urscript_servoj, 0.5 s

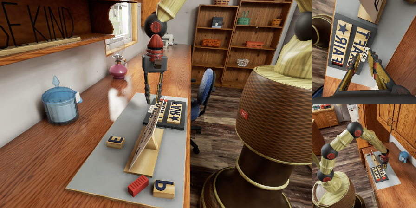R joints 1 29 25 91 0 34 81, 618 -12 85, -1 0 -100, 99 14 -1, 29. Torso joints 228. Camera 656 652 396, -7 -89 -45, -100 6 4
servoj([0.0218, 0.5135, 0.4411, 1.5891, -0.0024, 0.5976, 1.4105])
rq_move(199)
set_torso([0.228])

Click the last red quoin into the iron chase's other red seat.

servoj([-0.1540, 0.6136, 0.3696, 1.4245, 0.0046, 0.7355, 0.9076])
